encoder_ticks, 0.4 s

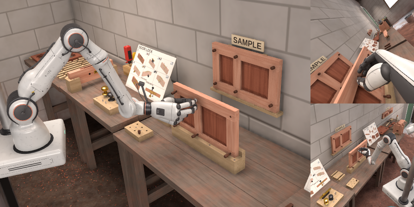R joints -8 42 118 48 -76 97, 790 25 276, 92 35 -15, 35 -94 0, 11, tips 21 51 176, 34 84 177, 8 82 177, -14 61 80, -31 59 72. Torso joints 560. Base. Camera 366 -1382 1044, 16 87 -46, 97 -23 -10
1962,2521,3389,2595,1182,3154,11,21,51,176,34,84,177,8,82,177,-14,61,80,-31,59,72,560,0,0,2048

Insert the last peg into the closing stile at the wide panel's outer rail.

1977,2493,3462,2583,1131,3194,22,21,46,177,34,88,178,9,89,178,-14,55,89,-30,56,83,560,0,0,2048
